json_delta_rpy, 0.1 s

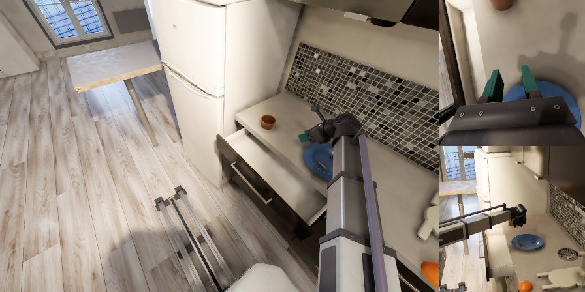R 629 445 987, 0 58 -82, 100 0 1, 36. Base. Camera -1 233 1544, 37 53 -76, 82 -57 0

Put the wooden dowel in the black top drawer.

{"arm": {"position": {"x": 0.2, "y": -23.5, "z": 1.9}, "rotation": {"roll": 1.1, "pitch": 0.3, "yaw": 0.0}}}
